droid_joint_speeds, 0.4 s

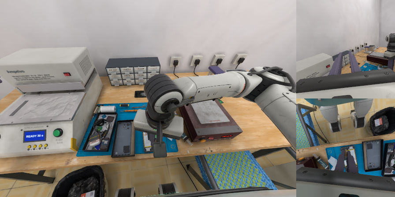R joints 84 22 -82 127 -91 98 -58, 291 -47 92, 0 0 -100, 31 95 0, 9. L joints 57 129 -71 126 30 47 -115, 377 344 354, 73 -68 1, -68 -73 0, 24. Torso joints 263. Base. Head -5 46. Camera 150 -7 483, 70 -6 -72, -9 -100 0

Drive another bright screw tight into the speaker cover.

[-0.02, 0.00, 0.00, 0.01, -0.02, 0.01, 2.23, 1.00, 0.00, 0.00, -0.01, 0.00, 0.00, 0.00, -0.01, 0.81, 0.003, 0.000, 0.000, 0.000, 0.00, 0.00]
